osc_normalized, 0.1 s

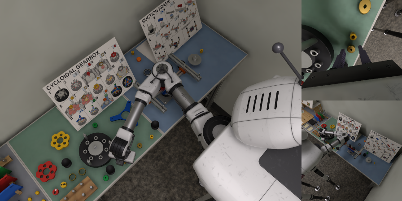R 499 264 33, 0 0 -100, -86 -51 0, 40. Base. Camera 218 385 1227, 31 -33 -89, -71 -71 1

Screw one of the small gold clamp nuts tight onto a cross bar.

[0.002, 0.003, -0.014, 0.000, 0.000, 0.000, 0.28, 0.000, 0.000, 0.000]
